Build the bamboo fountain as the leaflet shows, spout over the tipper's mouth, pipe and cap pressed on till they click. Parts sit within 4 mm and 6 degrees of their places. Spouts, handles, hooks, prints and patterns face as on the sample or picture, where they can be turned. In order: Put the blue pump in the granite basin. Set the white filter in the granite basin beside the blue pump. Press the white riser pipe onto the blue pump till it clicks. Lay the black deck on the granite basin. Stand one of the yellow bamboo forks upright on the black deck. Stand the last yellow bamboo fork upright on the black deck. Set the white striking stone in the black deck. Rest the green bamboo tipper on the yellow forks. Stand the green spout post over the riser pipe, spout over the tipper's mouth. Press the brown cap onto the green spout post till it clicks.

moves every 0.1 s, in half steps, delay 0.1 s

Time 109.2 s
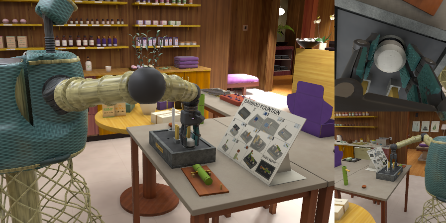C515 R526628594499600499406499465046e483543485

R498508501
R498506501
R500502500
hold
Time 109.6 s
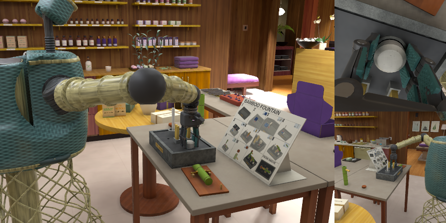C515 R525630593499600500406499465046e483543485

hold
R498502501500502500517
hold
hold
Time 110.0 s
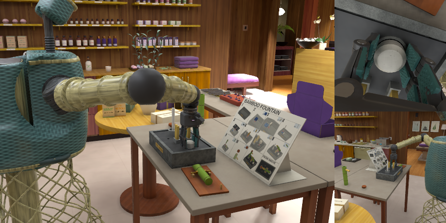C515 R525630593499600500406499466063e483543484

R501500502
hold
hold
hold
R498482501e497502497
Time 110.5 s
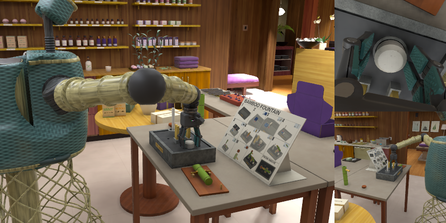C515 R526630593499600500406499466063e483543485

R500464497e492500491
R505448478
R508446454
R515464427500504500500
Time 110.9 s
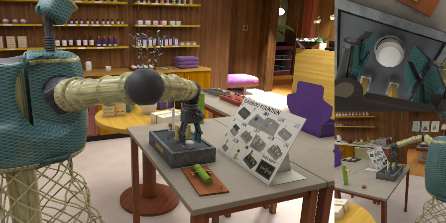C515 R526622590499600500406499466063e478544479

R520490409500506500500
R522510403498506501500
R521520404498504501500
R521522407497504500500
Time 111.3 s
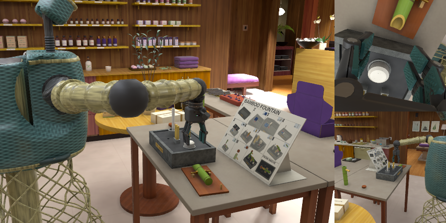C515 R531621568499600500405499469063e466553467

R521524404499506498500
R521526404499506498500
R521526407498506501500
R518522419498504501500
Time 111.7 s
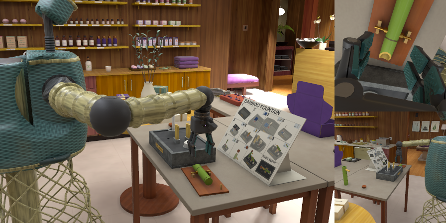C515 R535625550499600500404499473063e455563459

R516518432499504498500
R510512450
R507508468497502500500
R502504487
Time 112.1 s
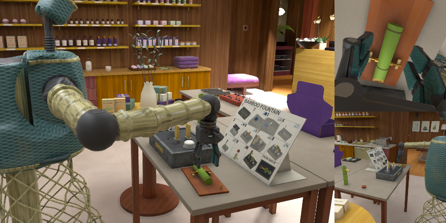C515 R538629536499600500403499475063e449569455

hold
R498498501
hold
R498502501500500500485
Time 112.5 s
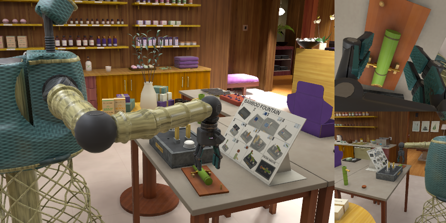C515 R539629535499600499403499476063e449569455

R498518501
R498536501
R498550501
R500554500499502498500
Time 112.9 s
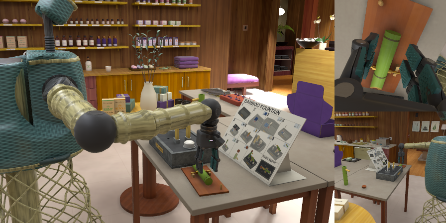C515 R538635535499600500403499476048e449569456

R498546501
R497530503
R498514501
hold
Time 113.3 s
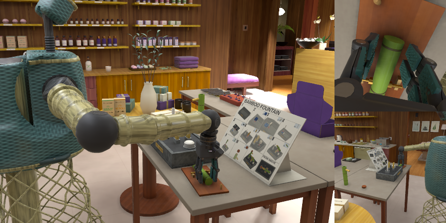C515 R538644535499600499403499476048e450569456

hold
hold
R498498501500500500478
hold
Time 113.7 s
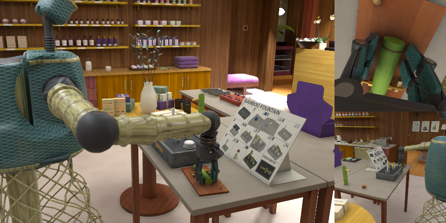C515 R538644535499600499403499476047e450569456

hold
hold
hold
R500500503500500500494
hold
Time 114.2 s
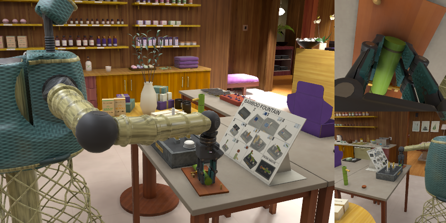C515 R538644535499600499403499476030e450569456

hold
hold
R500484500
R498466501
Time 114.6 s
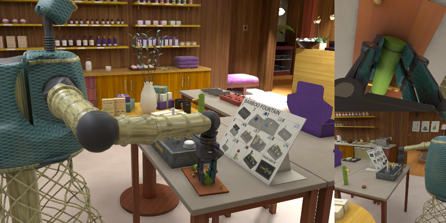C515 R538643535499600499403499476030e450569456

R498438510503498500500
R496416519
R489410543507498502500
R485418565508496504500
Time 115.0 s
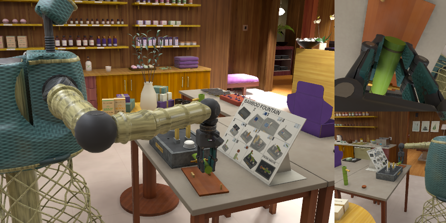C515 R538627539499600502403500475030e450568456

R480432582510494505500
R480444591511494504500
R478454597511496504500
R476460602514496504500e539464527
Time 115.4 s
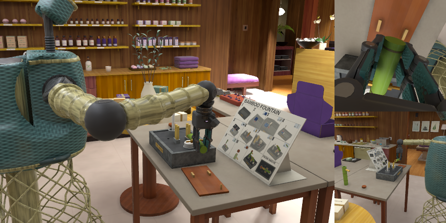C515 R533615558496600509404499471030e458559461

R476466602514496504500e541468530
R476474602512494505500e544464534
R476478604512494505500e546458539
R474484603512496505500e543458542
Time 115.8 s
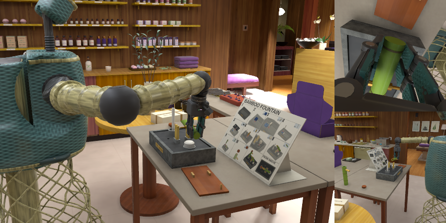C515 R528609580492598517405498468030e467551468

R477492593511496504500e539464540
R481504576510496502500e533476533
R489516552507498502500
R493522532507498502500
